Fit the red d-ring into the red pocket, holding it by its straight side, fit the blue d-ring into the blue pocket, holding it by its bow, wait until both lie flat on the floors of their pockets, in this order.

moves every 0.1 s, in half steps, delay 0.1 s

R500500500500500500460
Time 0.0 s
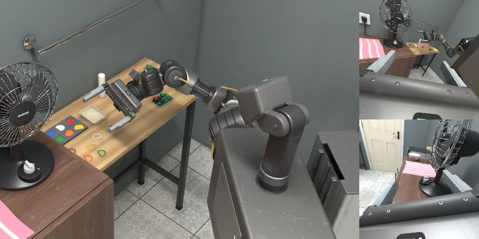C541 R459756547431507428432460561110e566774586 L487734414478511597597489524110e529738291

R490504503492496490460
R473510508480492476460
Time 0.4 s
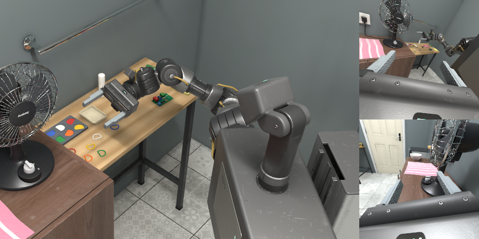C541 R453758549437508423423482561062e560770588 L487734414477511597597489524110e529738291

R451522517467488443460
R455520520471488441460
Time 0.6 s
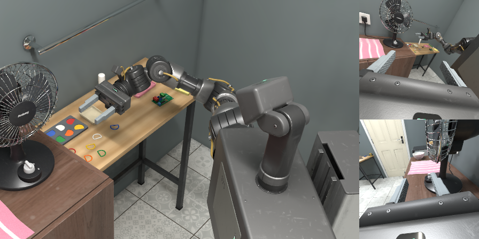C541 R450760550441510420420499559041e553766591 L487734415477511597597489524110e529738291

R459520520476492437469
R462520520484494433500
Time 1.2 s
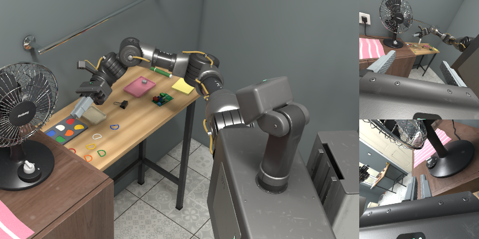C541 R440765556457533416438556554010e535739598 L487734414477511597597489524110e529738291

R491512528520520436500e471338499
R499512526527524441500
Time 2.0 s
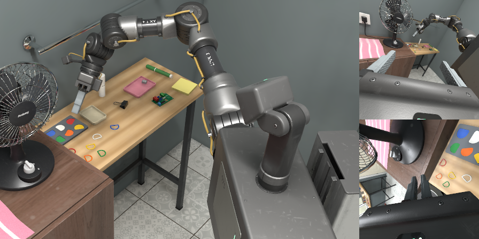C541 R440770567470587461514544588010e525697592 L487734414477510597597489524110e529738291

R509506526544548482500
R509506529546550486500
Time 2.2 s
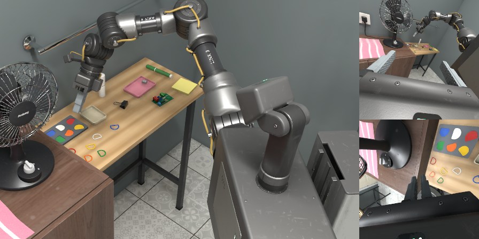C541 R441770569471592474527534590010e524692589 L487734414477510597597489524110e529738291

R509506529546552493500
R511504527546550498500
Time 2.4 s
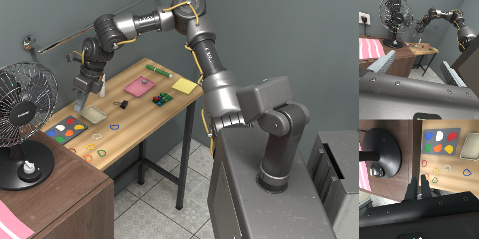C541 R442771572471596494543518588010e521686586 L487734415478511597597489524110e529738291

R508504523541544504500
R507504522534538507500
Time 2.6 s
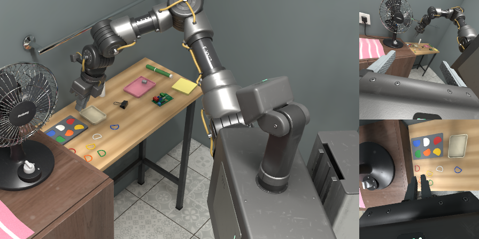C541 R443771574471595513557506582010e517682582 L487734414477510597597489524110e529738291

R504502515523526506500
R503500507511512505500
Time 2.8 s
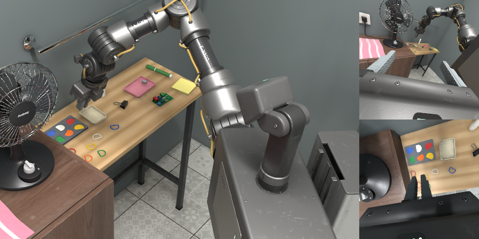C541 R443771576471593524565501576010e515680580 L487734414478510597597489524110e529738291

hold
hold
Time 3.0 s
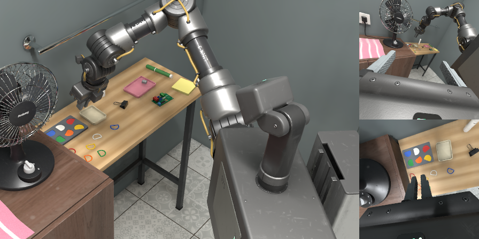C541 R443771576470592526566501576010e514679579 L487734414478510597597489524110e529738291

R500500500
R500502500
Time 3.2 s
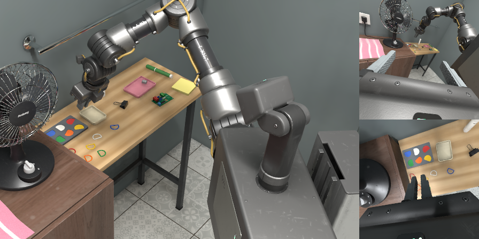C541 R444771576470592525565501576010e514679579 L487734415478511597597489524110e529738291

R500510500e498508496 L500508500e500510500
R500522500e498520496 L500522500e500524500
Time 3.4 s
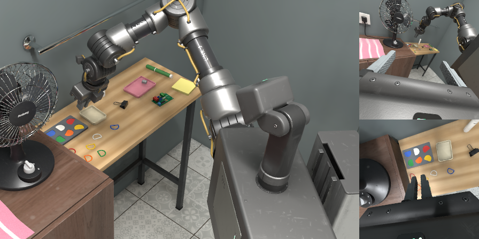C541 R443772576470592525565501576010e514680579 L487734414477510597597489524110e529738291

R500538500e497536498 L500540500e500540500
R498550499e494548501 L500552500e503548500
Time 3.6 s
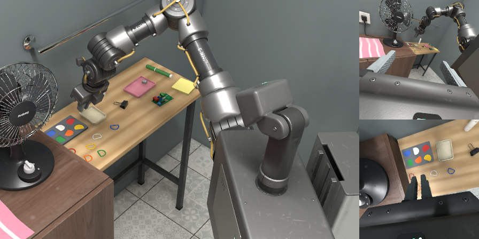C541 R444775576470592525565500576010e514683579 L487738414477511597597489524110e529742291

R500554500e494550501 L500554500e503550500
R500546500e497546500 L500546500e500544500
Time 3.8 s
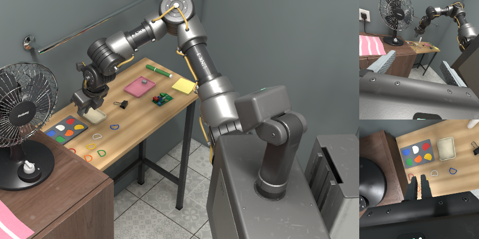C541 R443781576470592525565500576010e514688579 L487743414478510597597489524110e529747291

R500542500e498544499 L500542500e500542500
R500542500e498544499 L501542498e500542500
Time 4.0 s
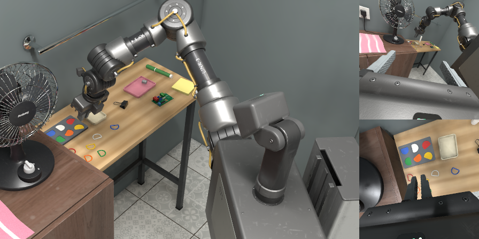C541 R443785576470592525565501576010e514692579 L487747415478510597597489524110e529751291

R500544500e498544499 L500544500e500544500
R500542500e500544500 L500542500e500542500
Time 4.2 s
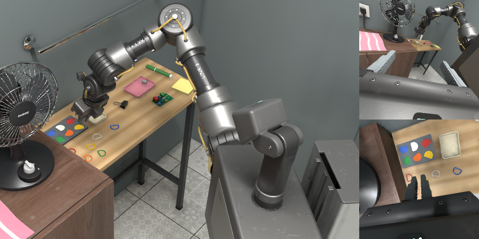C541 R443790576470592525565501576010e514696579 L487752414478510597597489524110e529755291

R501542498e500544500 L500544500e500544500
R501542498e500544500 L500542500e500544500
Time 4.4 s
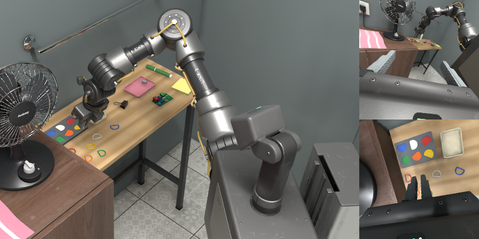C541 R443793576470592525565501576010e514700579 L487756414478510597597489524110e529759291

R500542500e498542499 L500542500e500544500
R500538500e501540498 L500538500e500540500
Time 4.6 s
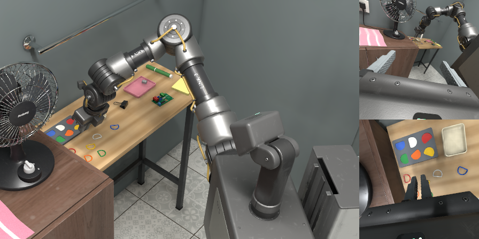C541 R443797576470592525565501576010e514704579 L487760414478510597597489524110e529764291

R502530501e504536498 L500530500e498534499
R502516501e504524498 Le498520499
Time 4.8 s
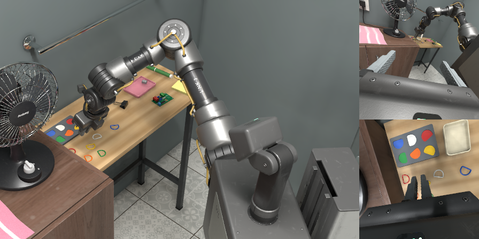C541 R443801576470592525565500576010e514708579 L487763414478510597597489524110e529767291

R500504500e501510498
Re498500499
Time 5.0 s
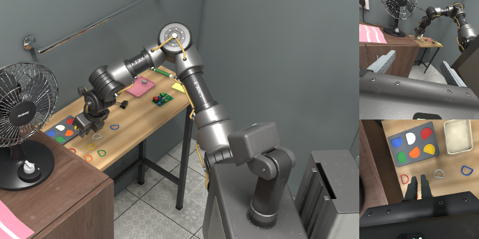C541 R443801576470592525565501576010e514709579 L487763414477510597597489524110e529768291

hold
L500502500
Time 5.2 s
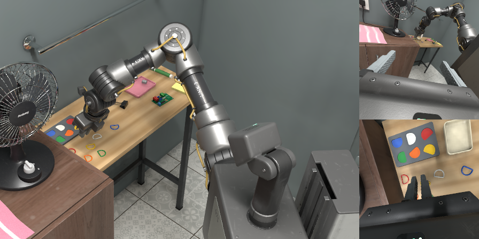C541 R443801576470592525565501576010e514709579 L487763414478511597597489524110e529768291

hold
R491504491500502500500
R471512475501504498500
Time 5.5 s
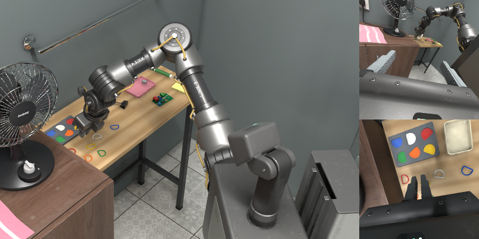C541 R443801576470592525565501576010e514709579 L487764414478510597597489524110e529768291

R456520462501504498500
R449530457501504498500
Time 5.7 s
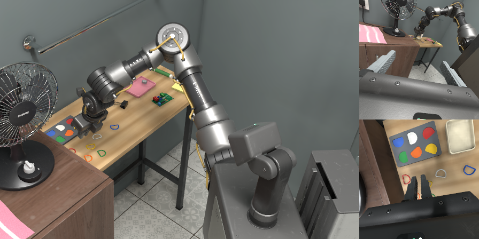C541 R440803573471592526567500575010e507708575 L487763415477511597597489524110e529768291

R458534463
R470534474 L502500501
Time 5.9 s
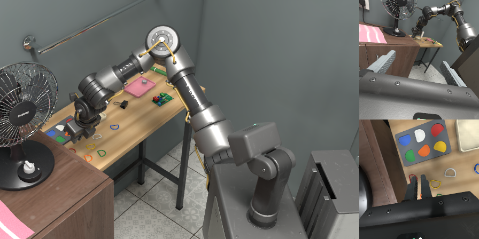C541 R435806569472592527568499574010e501709570 L487764414477511597597489524110e529768291

R481530485499502502500
R490526490
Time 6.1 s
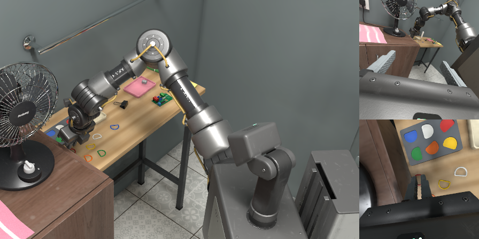C541 R433809567472592527568499574010e498710569 L487764414477511597597489524110e529768291

R496522495
R498518499
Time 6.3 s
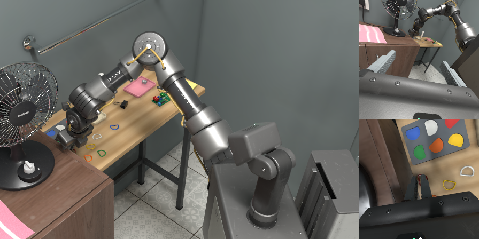C541 R432812566472592527568500573010e496711568 L487764414478511597597489524110e529768291

R500512500
hold
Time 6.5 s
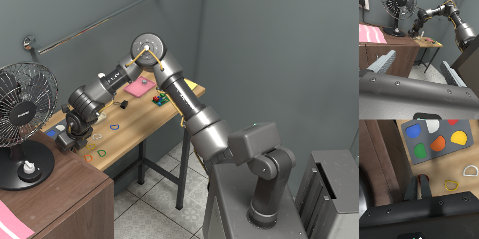C541 R432813566471592527568500573010e496712568 L487764414478510597597489524110e529768291

hold
R500506500498500499490
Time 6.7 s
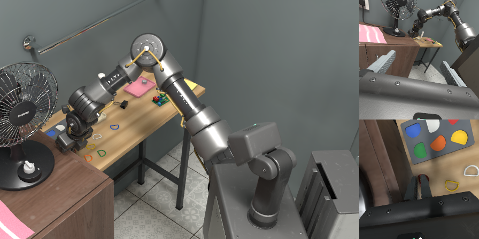C541 R432813566471592527568500573010e496712568 L487764414478510597597489524110e529768291

hold
hold
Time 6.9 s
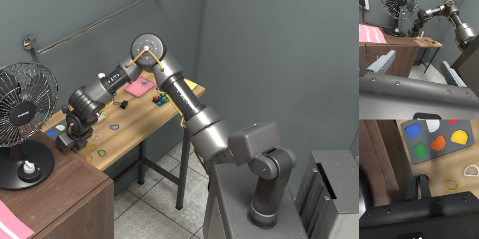C541 R432813566471592526568500573002e496712568 L487764414478510597597489524110e529768291

hold
hold
hold
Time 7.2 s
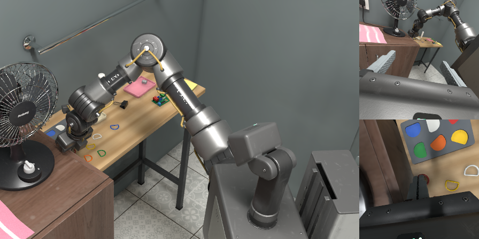C541 R432813566471592527568500573002e496712568 L487764414478510597597489524110e529768291

R501490506501490496500
R500474510501478491500
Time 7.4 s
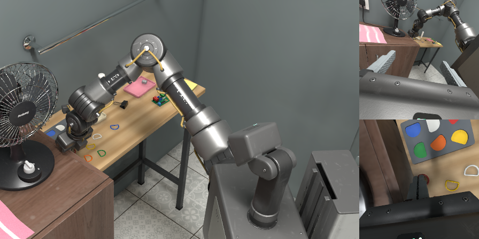C541 R432812566472593526565499576002e496712568 L487764414477511597597489524110e529768291

R502462521502460487500
R505462528503448482500
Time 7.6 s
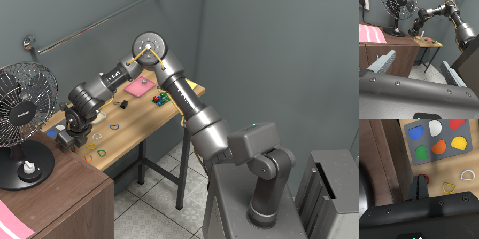C541 R432809567473593523558497582002e499710569 L487764414478511597597489524110e529768291

R506470536502438480500
R505478538502432480500
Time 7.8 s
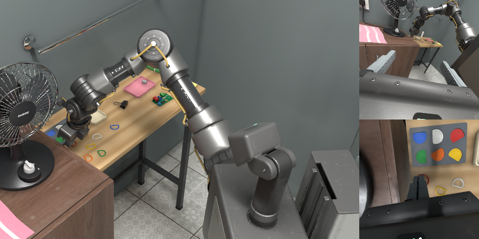C541 R432806571475595519540493591002e502709571 L487764414478510597597489524110e529768291

R506484541501430481500
R506488541500430483500
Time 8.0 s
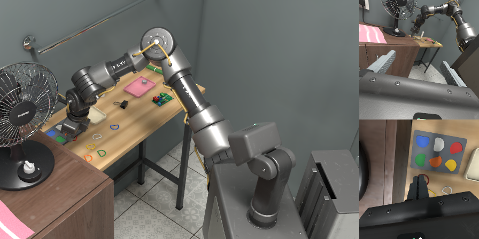C541 R433804576478597512511490599002e504708572 L487764414478510597597489524110e529768291

R506492541498430486500
R506496541498430489500
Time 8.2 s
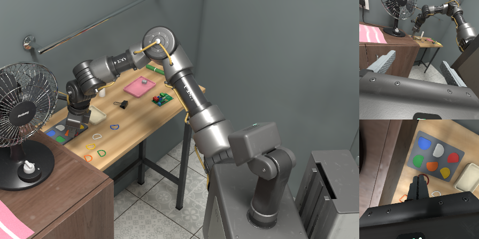C541 R434803580480598506488491599002e505708573 L487764414478510597597489524110e529768291

R506498543497430491500
R507498542497430490500
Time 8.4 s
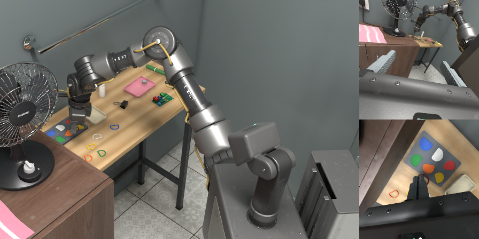C541 R434803583482598502471492595002e505708573 L487764414478510597597489524110e529768291

R507500542495428494500
R507502542495428497500
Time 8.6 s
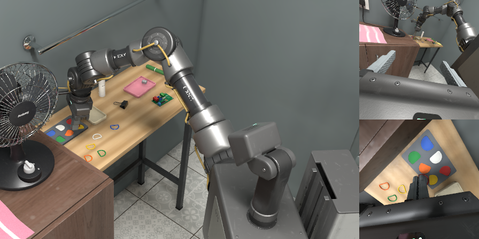C541 R435803587485599496449495586002e504709573 L487764414478510597597489524110e529768291

R505504542494428498500
R506504541493428500500
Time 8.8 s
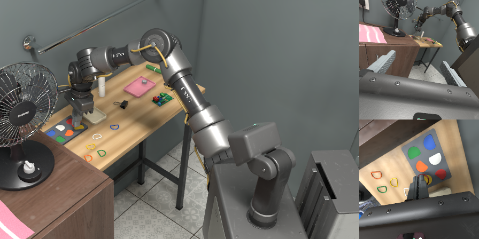C541 R436804591487599491430497571002e502710572 L487764414478511597597489524110e529768291

R504504539492432501500
R505506538492436504500
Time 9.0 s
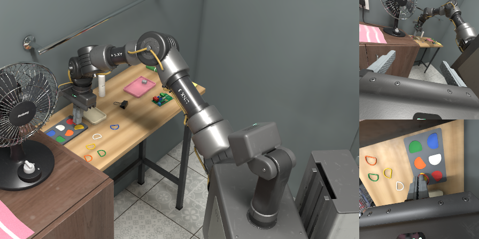C541 R436804595490598484413499549002e500712572 L487764414477511597597489524110e529768291

R505506531493448503500
R506506523495460504500
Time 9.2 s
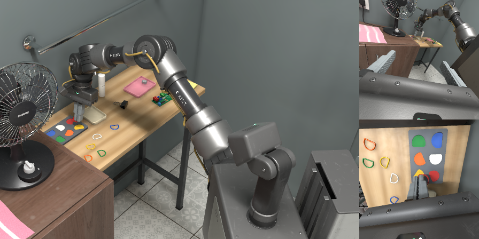C541 R437805598492598480406499533002e498715572 L487764415477511597597489524110e529768291

R504502512496478502500
R501500506499490502500
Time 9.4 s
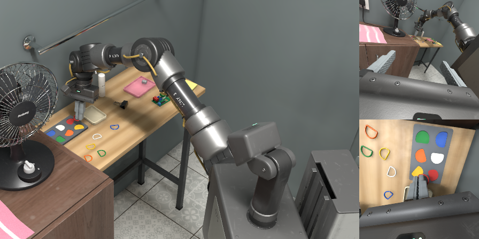C541 R437805599492597479404498527002e498716573 L487764414477511597597489524110e529768291

hold
hold
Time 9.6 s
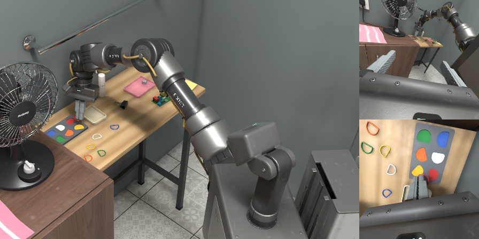C541 R437805599492597479403498526002e498716572 L487764414478511597597489524110e529768291

hold
R485506504500498500500
R468512507500494500500
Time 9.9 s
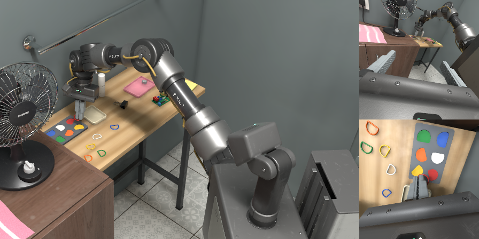C541 R436805600492597479403498526002e497717572 L487764414478510597597489524110e529768291

R463520508
R471522507500496500500
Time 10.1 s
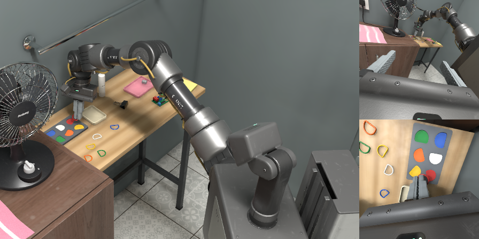C541 R432807600493597479403499523002e493721571 L487764414477511597597489524110e529768291

R482520505
R490516503
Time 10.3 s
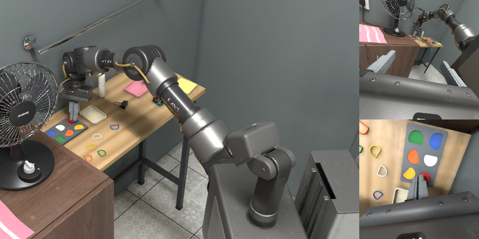C541 R430809601494597478403499522002e491724571 L487764414477511597597489524110e529768291

R496514502
R497510500
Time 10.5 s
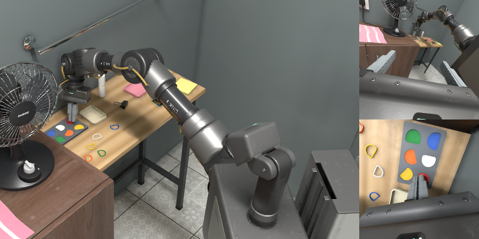C541 R430810601493597478403498523002e490726571 L487764414478511597597489524110e529768291

R500506500
R501502498
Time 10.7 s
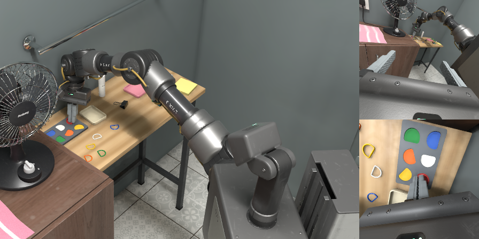C541 R430811601493597478403498522002e490726571 L487764415478511597597489524110e529768291

R502500497
R503500495
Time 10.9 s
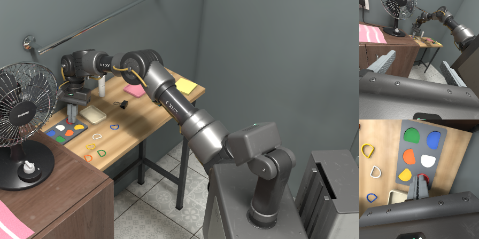C541 R430811601493597479403498522002e490726571 L487764414478510597597489524110e529768291

R503500495500498500500
hold
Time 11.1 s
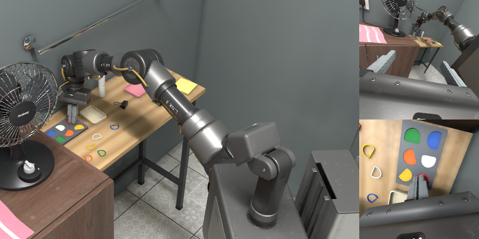C541 R430811601493597478403498522002e491725571 L487764414478511597597489524110e529768291

hold
hold
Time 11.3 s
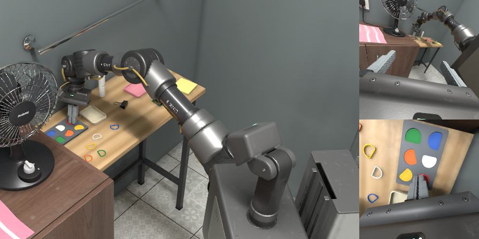C541 R430811600493597478402498522002e491725571 L487764414478510597597489524110e529768291

R500500500500500500510
R500500500500500500509
